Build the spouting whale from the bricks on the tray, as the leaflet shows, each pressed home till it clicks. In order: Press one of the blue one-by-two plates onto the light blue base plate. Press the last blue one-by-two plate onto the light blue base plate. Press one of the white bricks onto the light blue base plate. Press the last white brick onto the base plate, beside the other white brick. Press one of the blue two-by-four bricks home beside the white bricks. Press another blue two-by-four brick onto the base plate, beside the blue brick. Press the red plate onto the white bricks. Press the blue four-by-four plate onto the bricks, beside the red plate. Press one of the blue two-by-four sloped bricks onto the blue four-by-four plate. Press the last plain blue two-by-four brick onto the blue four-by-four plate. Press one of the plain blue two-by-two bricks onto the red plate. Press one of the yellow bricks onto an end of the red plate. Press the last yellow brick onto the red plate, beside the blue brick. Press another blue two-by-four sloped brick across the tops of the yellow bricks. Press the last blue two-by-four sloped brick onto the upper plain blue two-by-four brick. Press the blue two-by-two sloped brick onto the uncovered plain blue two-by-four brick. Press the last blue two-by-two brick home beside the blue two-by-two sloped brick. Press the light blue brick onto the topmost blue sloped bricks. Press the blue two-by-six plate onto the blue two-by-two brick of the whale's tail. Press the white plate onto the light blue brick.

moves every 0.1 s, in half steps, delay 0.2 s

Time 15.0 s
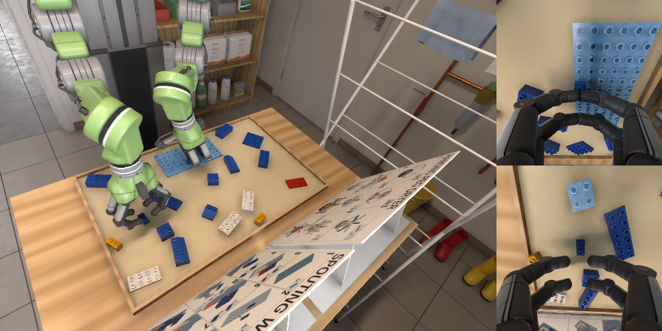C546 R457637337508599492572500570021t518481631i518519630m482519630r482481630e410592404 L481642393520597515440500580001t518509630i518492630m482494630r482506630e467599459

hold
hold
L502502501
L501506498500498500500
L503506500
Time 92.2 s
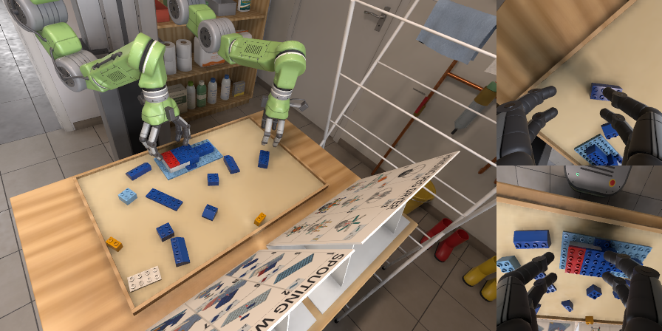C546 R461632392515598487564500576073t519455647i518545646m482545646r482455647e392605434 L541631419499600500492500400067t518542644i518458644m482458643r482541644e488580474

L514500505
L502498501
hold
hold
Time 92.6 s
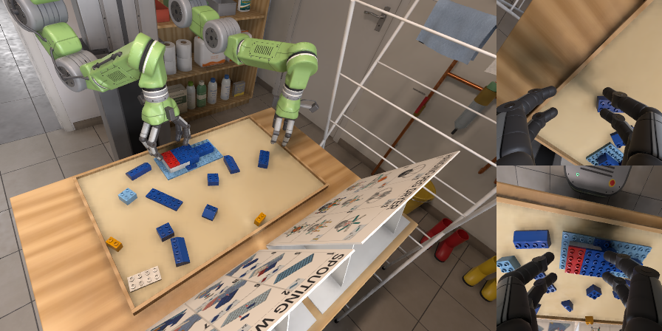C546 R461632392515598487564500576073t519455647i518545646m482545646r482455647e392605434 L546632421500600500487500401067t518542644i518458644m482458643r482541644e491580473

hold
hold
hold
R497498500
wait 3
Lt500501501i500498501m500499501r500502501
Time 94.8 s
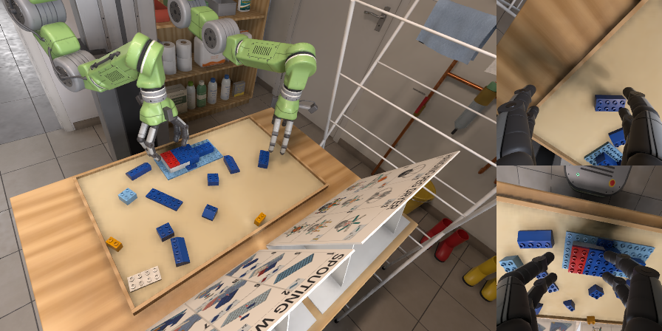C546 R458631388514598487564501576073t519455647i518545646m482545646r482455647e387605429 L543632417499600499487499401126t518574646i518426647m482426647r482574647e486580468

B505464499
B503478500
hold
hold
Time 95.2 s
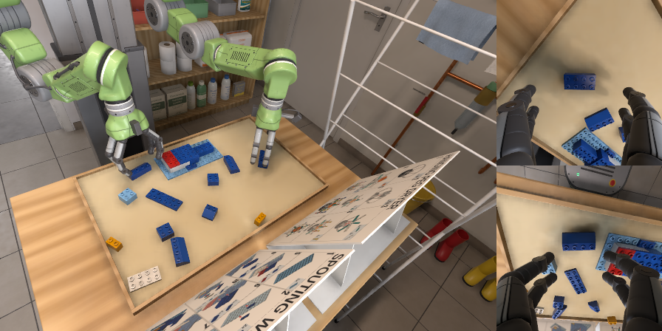C546 R444632374516598488565499576073t519455647i518545646m482545646r482455647e376605418 L528631402501600501487501401126t518574646i518426647m482426647r482574647e475580457

hold
hold
hold
hold
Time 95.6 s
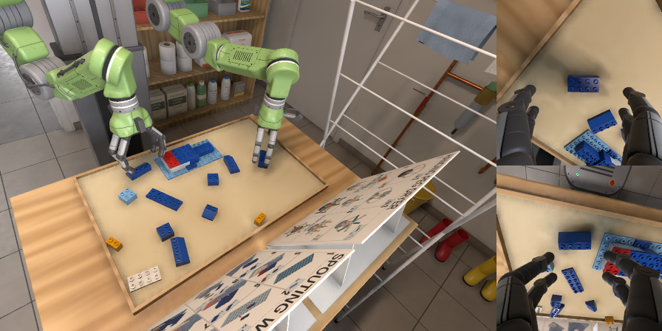C546 R447631377515598487564501576073t519455647i518545646m482545646r482455647e377605418 L532632406499600500487499401126t518574646i518426647m482426647r482574647e475580458

hold
hold
hold
hold
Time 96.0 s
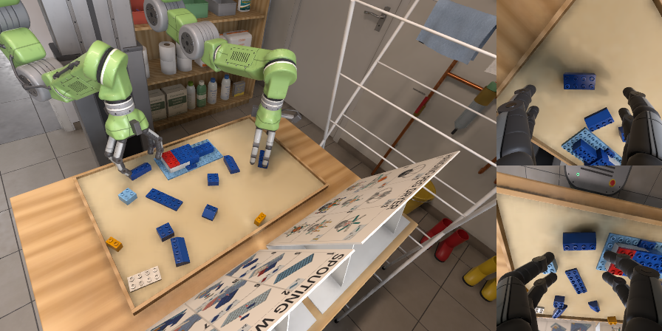C546 R445632376515598487565500576073t519455647i518545646m482545646r482455647e376605418 L530632404500600500487500401126t518574646i518426647m482426647r482574647e475580457

R500524503 L499498502t500494500i500505500m500506500r500495500
R499546502500502500500 Lt500488500i500511500m500511500r500489500
R499546502 Lt500488500i500511500m500512500r500489500
R499534502 Lt500491500i500511500m500511500r500489500
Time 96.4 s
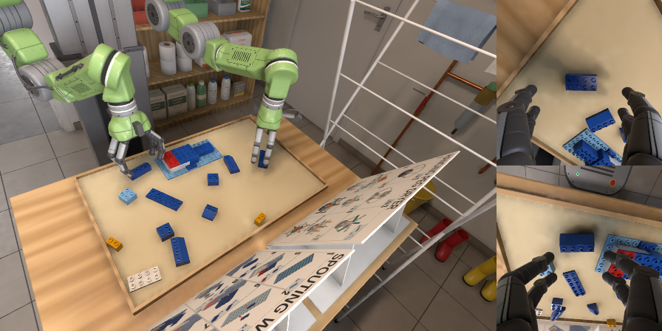C546 R446637376515598487565500576073t519455647i518545646m482545646r482455647e376607419 L531632405500600500487500401120t518568647i518432647m482433647r482568647e475580458

R499518502 L499498502t500494500i500511500m500511500r500489500
Lt500495500i500511500m500511500r500489500
Lt500495500i500511500m500511500r500489500
Lt500494500i500509500m500504500r500491500
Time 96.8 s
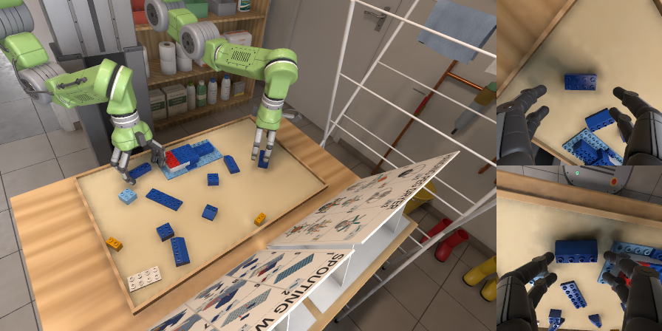C546 R446641376515598487565500576073t519455647i518545646m482545646r482455647e374609419 L531631405500600500487500401095t518557647i518446647m482447647r482554647e475579457

R497500500 Lt500493500i500504500m500504500r500496500
Lt500491500i500503500m500503500r500497500
L497498500t500499500i500506499m500507499r500494499
Li500501500m500501500r500499500
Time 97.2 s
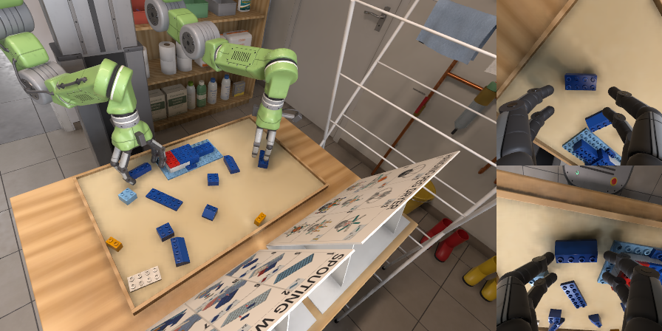C546 R446641376515598487565500576073t519455647i518545646m482545646r482455647e374609419 L531632405500600500487500401079t518548647i518454647m482453647r482546647e475579457

Lt500498500m500501500
Lt500493500i500507500m500508500r500493500
Lt500498500i500499500m500499500r500501500
Lt500499500m500498500
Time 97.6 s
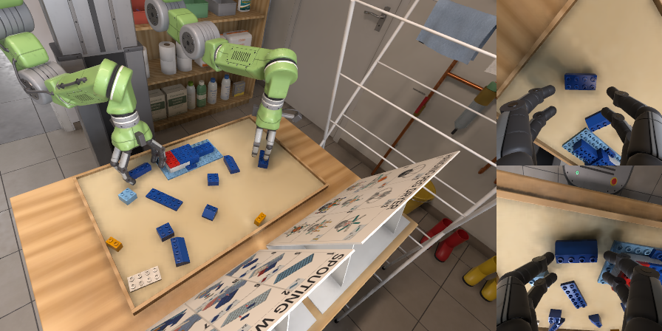C546 R446641376515598487565500576073t519455647i518545646m482545646r482455647e374609419 L530631405500600500487500401073t518546647i518457647m482457647r482543647e475579457

R497500500t500505500i500494500m500494500r500505500 Lt500501500
R494500498t500511500i500489500m500489500r500511500
R494500495t500512500i500488500m500488500r500512500
R497500498t500512500i500488500m500488500r500512500
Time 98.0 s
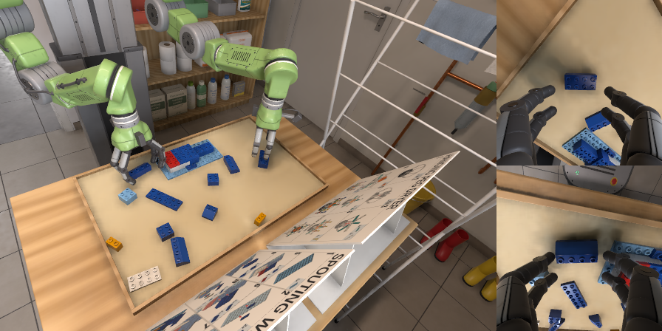C546 R446642376515598487565500576064t519460647i518540647m482540646r482460647e374609419 L530631405500600500487500401074t518545647i518455647m482456647r482545647e475579457

Rt500505499i500492499m500494499r500507499
Rt500517495i500473493m500479494r500522493
R499498502t500529490i500457484m500465486r500535485
R499494502t500534488i500453481m500465484r500535483
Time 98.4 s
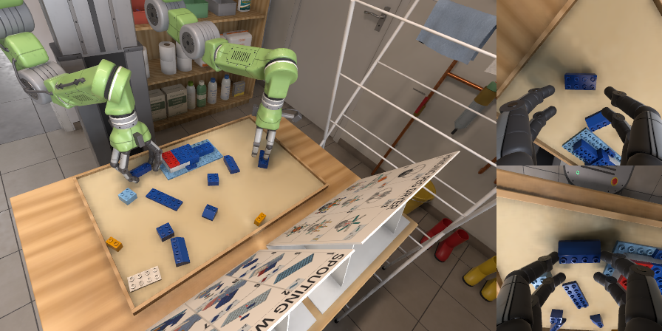C546 R446642376515598487565500576058t519463647i518538647m482526645r482474645e374609419 L530631405500600500487500401074t518545647i518455647m482456647r482545647e475579457

R502482504500506500500t500538487i500449479m500475488r500524488
R507464508500514500500t500537487m500485493r500514494
R515454514498532499500
R526452522500552500500
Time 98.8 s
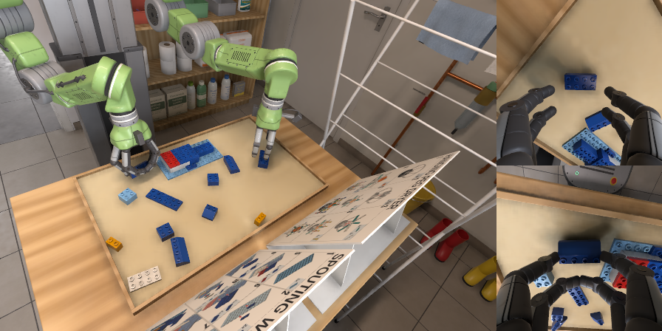C546 R446638376514598486569500573056t519465646i518537646m482506638r482495638e376608419 L530631405500600500487500401074t518545647i518455647m482456647r482545647e475579457

R537460531500570500500
R545472537500586500500
R548486539500594500500
R549494538500594500500
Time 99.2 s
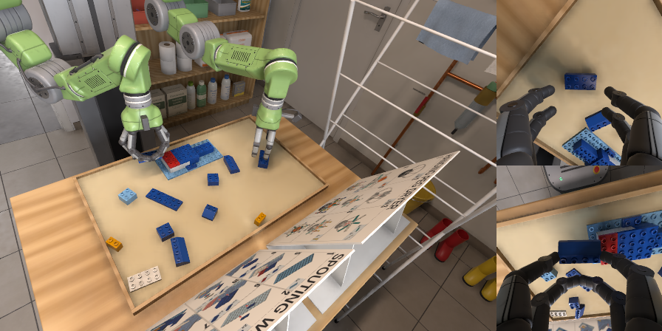C546 R454630382506598481595500530056t519465646i518537646m482506639r482495638e385603416 L530631405500600500487500401074t518545647i518455647m482456647r482545647e475579457

R546498538500594500500
R546500538500596497500
R543504536500590497500
R537506531501580498500
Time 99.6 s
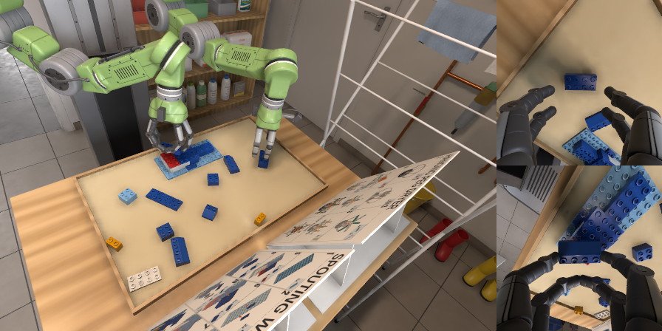C546 R464629390491598481592501460056t519465646i518537646m482506639r482495638e398593415 L531631405500600500487500401074t518545647i518455647m482456647r482545647e475579457

R527506524501562498500 L497498500
R519508515500540497500
R508506509500522497500
R500502503
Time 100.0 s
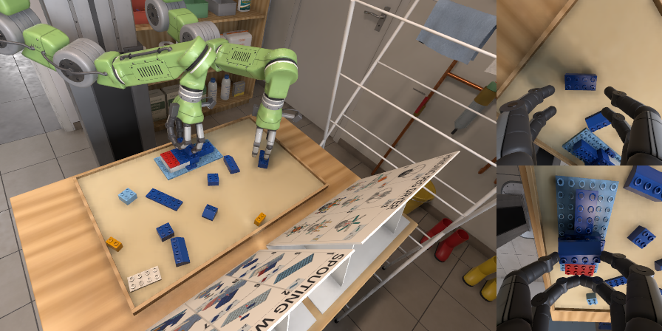C546 R471631396484598487564500423056t519465646i518537646m482506639r482495638e407588415 L531631405500600500487500401074t518545647i518455647m482456647r482545647e475579458

hold
hold
R497500500500500500500
hold
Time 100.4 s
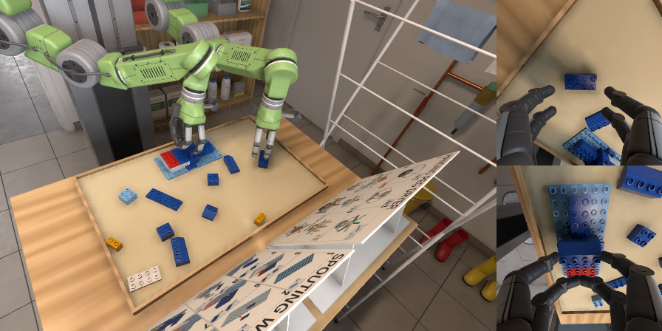C546 R471631396484598487561500421056t519465646i518537646m482506639r482495638e407588415 L530631405500600500487500401074t518545647i518455647m482456647r482545647e475579458

R497498498
R493500492
R492502494500498500500
R494504498
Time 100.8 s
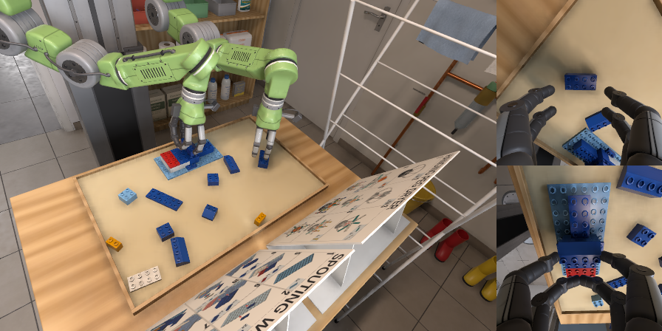C546 R471631395484598487561500421056t519465646i518537646m482506639r482495638e407588415 L531631405500600500487500401074t518545647i518455647m482456647r482545647e475579458

R496506499
R498506499
R498504499
R497506500
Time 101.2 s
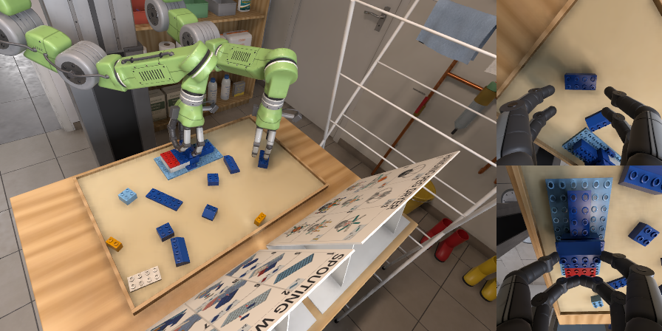C546 R471633395484598487562500421056t519465646i518537646m482506639r482495638e407589415 L530631405500600500487500401074t518545647i518455647m482456647r482545647e475579458

R497508500
R497508500
R497510500
hold
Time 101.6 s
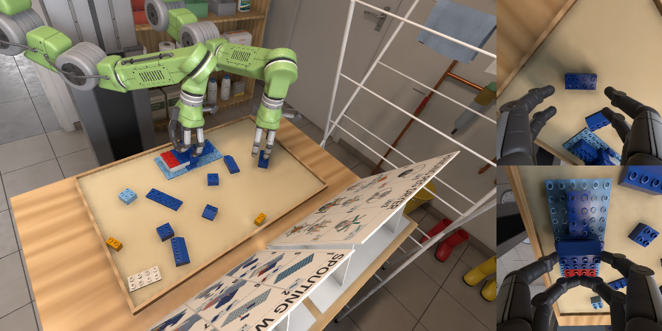C546 R471633395485598487562500421056t519465646i518537646m482506639r482495638e407590415 L530631405500600500487500401074t518545647i518455647m482456647r482545647e475579457

hold
R497504500t500528492i500460487m500488494r500511494
R497500500t500510498i500485498m500496498r500504498
R497500500t500499500i500500501m500501500r500499500
R497498500t500499500i500501500r500499500
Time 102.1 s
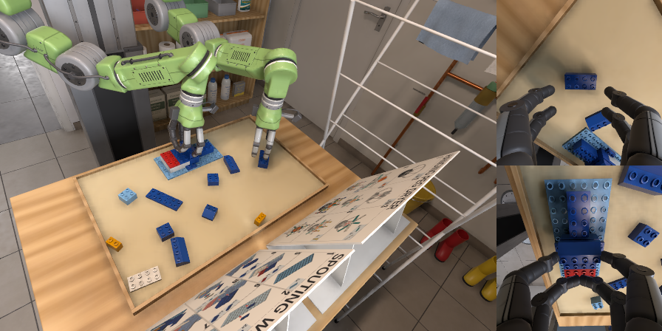C546 R471633395484598488562500421057t519464646i518538646m482506639r482495639e407590415 L530631405500600500487500401074t518545647i518455647m482456647r482545647e475579457

R496496502t500499500i500502500m500501500r500499500
R496492502t500499500i500502500m500502500r500498500
R497478500t500495500i500505500m500508502r500491502
R501468496t500490500i500511500m500524506r500475506
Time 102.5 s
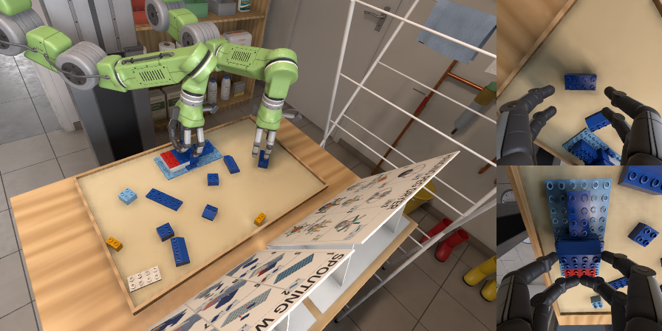C546 R471632395484598487562500421062t519462646i518541647m482508639r482493639e407589415 L531631405500600500487500401074t518545647i518455647m482456647r482545647e475579458

R520476477i500509500m500530506r500469507e523462490 Le501502498
R538488461t500497500i500504500m500525504r500475505
R536500462t500501501i500498500m500515502r500485502
R522510474t500503500i500496499m500508500r500493500
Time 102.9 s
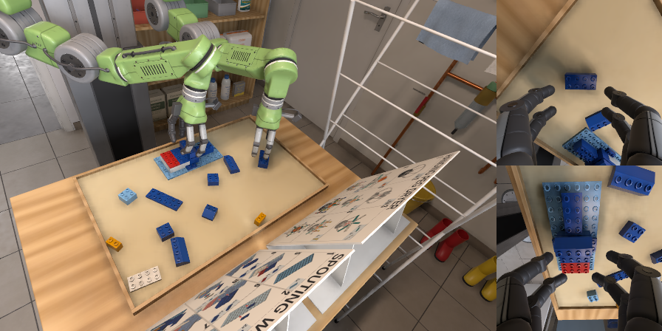C546 R475628390484598487562500421080t519453646i518550647m482536646r482464646e411582413 L530631405500600500487500401074t518545647i518455647m482456647r482545647e475580457

R509526489i500495500m500504500r500496500
R497540498
R491542498
R488546499t500502501
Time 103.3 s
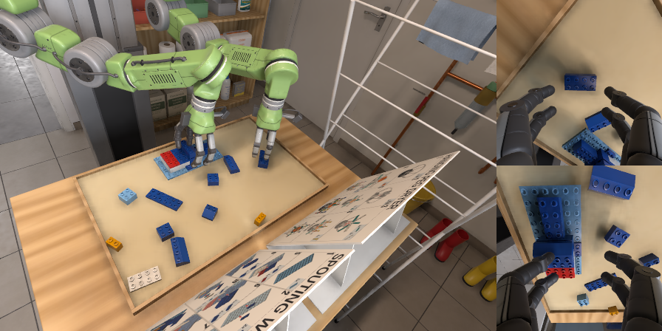C546 R479631387484598488562500421074t518455646i518545647m482543646r482457647e415585411 L531631405500600500487500401074t518545647i518455647m482456647r482545647e475580458

R487544497
Rt501501503
Rt502501503
R487536497
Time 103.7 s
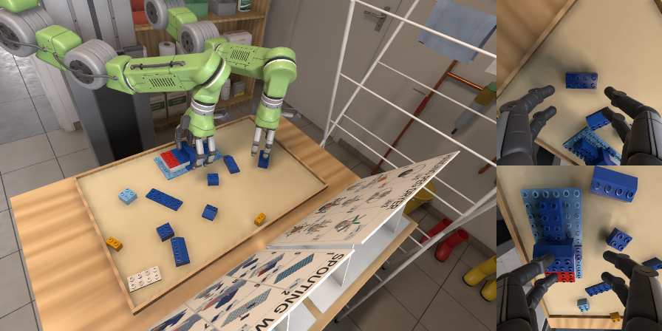C546 R479632387484598492561503421072t517455645i518544647m482543646r482457647e416585410 L530631405500600500487500401074t518545647i518455647m482456647r482545647e475580457

R487516500t502503504
R489496501t503503504
R493484502
R496476502t501502501
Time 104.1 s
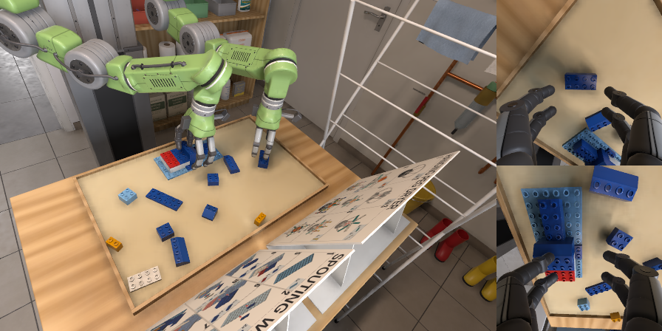C546 R479632387483598491561504421071t519456648i518544647m482543646r482457647e416584410 L531632405500600500487500401074t518545647i518455647m482456647r482545647e475580457

R496480502t499500499
Rt499499498
R496496502
Rt499499499
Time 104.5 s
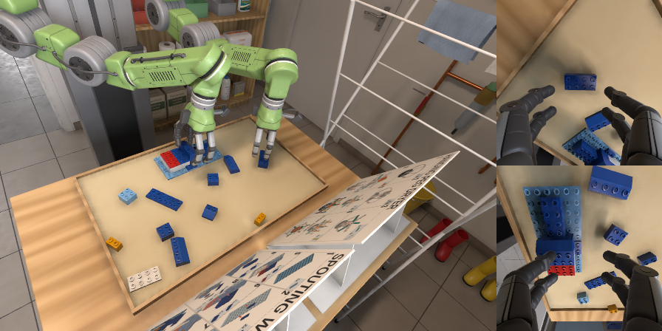C546 R478629387484598488562500421071t519457648i518544647m482543646r482457647e415583411 L530631405500600500487500401074t518545647i518455647m482456647r482545647e475580458

hold
hold
hold
R496498499
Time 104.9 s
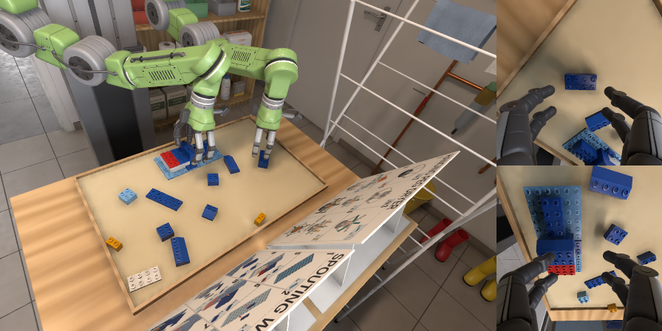C546 R478628387484598487562500421072t518456647i518544647m482543646r482457647e415583411 L531631405500600500487500401074t518545647i518455647m482456647r482545647e475580457

hold
hold
hold
L497512500
L496526499
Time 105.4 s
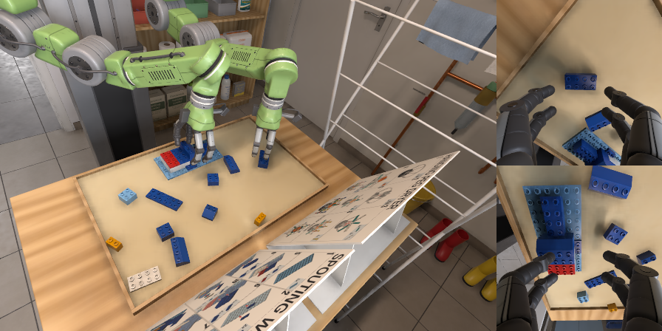C546 R478628387484598487562500421072t518456647i518544647m482543646r482457647e414583411 L530631405500600500487500401074t518545647i518455647m482456647r482545647e475580458

L496536499
L497540498498502499500
L497534498
L497524500
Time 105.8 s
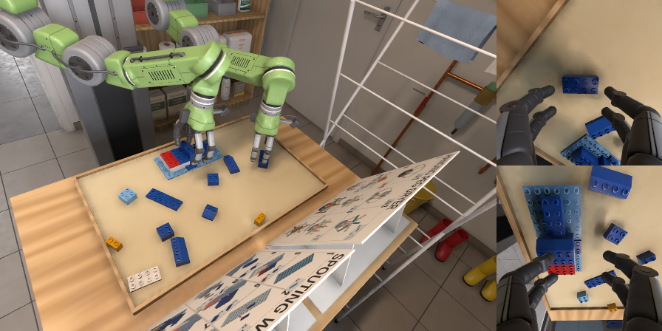C546 R478628387484598487562500421072t518456647i518544647m482543646r482457647e415583411 L530639404500600500486500401074t518545647i518455647m482456647r482545647e475583458

L497512500500500500500
hold
L497500500
hold
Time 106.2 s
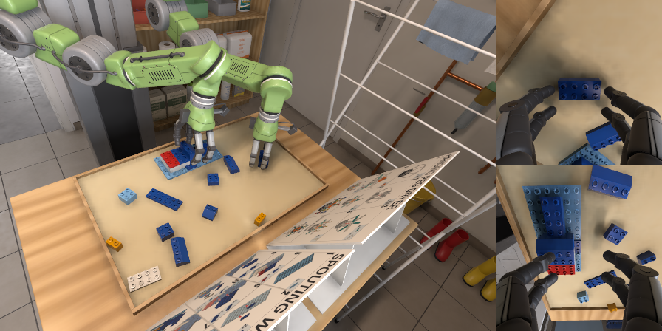C546 R478628387484598487562500421072t518456647i518544647m482543646r482457647e414583411 L530642404500600500486500401074t518545647i518455647m482455647r482545647e475585458

R497498500500498500500t500502500i500497500m500497500r500503500 Lt500497500i500502500m500503500r500498500
R495496496501490498500t500508500i500492500m500491500r500508500 Lt500492500i500508500m500508500r500492500
R495496491501476498500t500512500i500488500m500488500r500512500 L499500502t500488500i500512500m500512500r500488500
R492496481501452498500t500512500i500488500m500489500r500512500 Lt500488500i500512500m500512500r500488500
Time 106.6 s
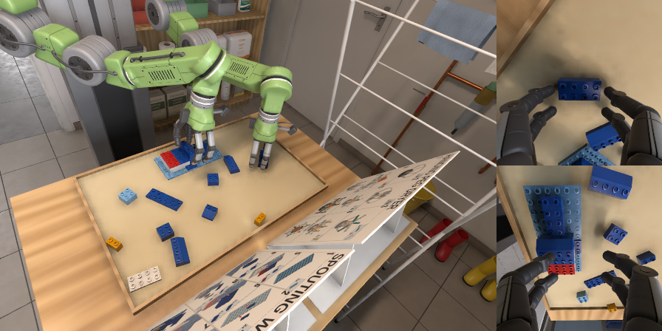C546 R478628387485598487564500423066t518459647i518541647m482540646r482459647e414583411 L530643404500600500486500401069t518542647i518457647m482458647r482543647e474585458

R491496473504430498500t500504499i500493499r500507499 Lt500499500i500500499m500512500r500488500
R490498464504410498500t500515496i500478494m500478494r500522494 Lt500493498i500510498m500507498r500493498
R488500460504398498500t500501500i500498500m500499500r500501500 L497498500t500481495i500529493m500522493r500478493
R487500457504394498500t500511498i500487497m500488497r500513497 L497494500t500469490i500545484m500534484r500465484
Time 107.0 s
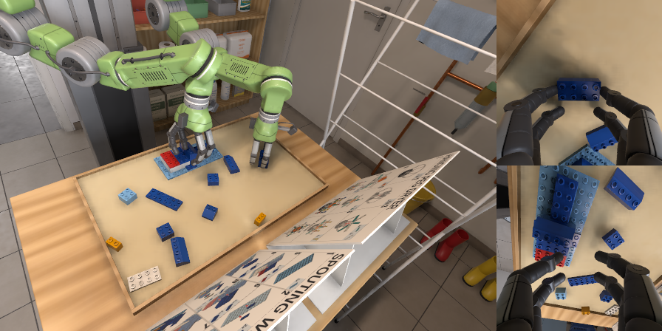C546 R477627381493598484593500463039t518472646i518527645m482526645r482474645e409585410 L530643404500600500486500401060t518537647i518461647m482472646r482529647e474585458

R489502456504394501500t500495502i500508503m500509503r500492503 L496488499t500467489i500548481m500533484r500467484
R489502456503394502500r500493502 L486478499500496500500t500462487i500551478m500522489r500477489
R487504457503394502500 L471466495500490500500m500515494r500485494
R489502456503392502500 L443462489500480500500t500463487
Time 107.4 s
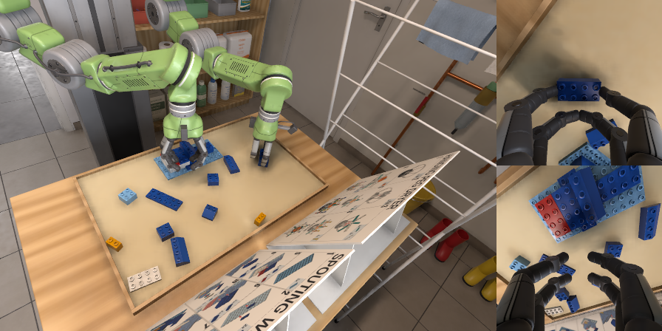C546 R475628371505599487592501540036t518473646i518525646m482526646r482475646e403586408 L529640404500600500487500401057t518535646i518462646m482495637r482505637e474584458

R489504456505392504500m500501500 L417462484500472500500r500485492
R490502457502392504500 L396464478500464500500
R490504457500394503500 L383466475502460501500
R490506457499394504500 L378468475502458501500e461510511
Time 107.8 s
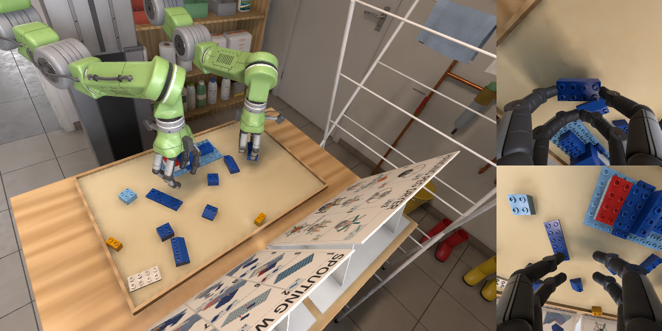C546 R474629362509600497535500594041t518471647i518529647m482529647r482471647e403582403 L513632401501600499507499400056t518535646i518462646m482495639r482505639e466584461

R490506457499392504500 L377472473500458503500
R492506458498392506500 L377478473500458503500
R493506457496394505500 L378484475500458503500
R492508458496394502500 L389494477500460503500
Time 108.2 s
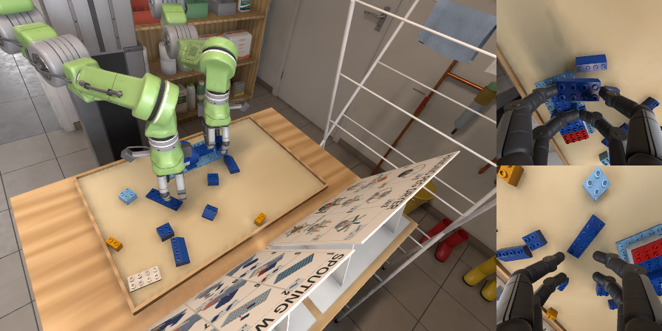C546 R472631353506600503457500590041t518471647i518529647m482529647r482471647e406577396 L487626395501600500537499407056t518535646i518462646m482495639r482505639e458585464

R490508460496392502500 L403502481500466503500
R490508460494392501500 L430508486499476502500t500464487i500551479
R492508458494394501500e511496479 L456508491499484502500
R492510464494404501500e509506482 L480506497e497498498
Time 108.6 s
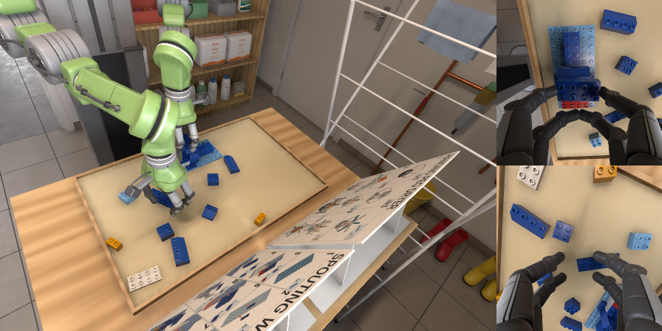C546 R470633343501600503405500533041t518471647i518529647m482529647r482471647e410572390 L467626390501600499559499419056t518535646i518462646m482495639r482505639e454588463

R493510470496418499500e505510486 Le500490500
R496508479496440499500e503508490
R496510489497464500500e502508494
R496504495498484499500
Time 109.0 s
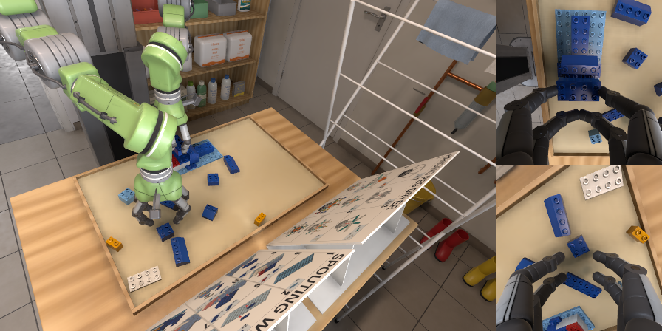C546 R469635336499600501404499473041t518471647i518529647m482529647r482471647e411573387 L465627390500600499561500421056t518535646i518462646m482495639r482505639e454588463

hold
hold
hold
hold
